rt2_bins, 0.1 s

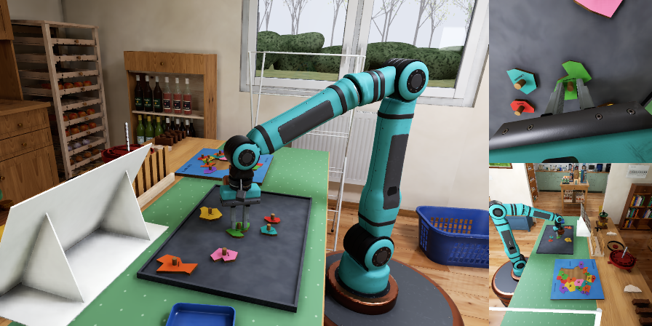R 501 253 31, 0 -1 -100, 91 42 0, 24. Camera 349 1089 527, 16 -93 -33, -98 -18 4

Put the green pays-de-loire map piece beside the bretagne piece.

0 128 128 128 128 128 128 254
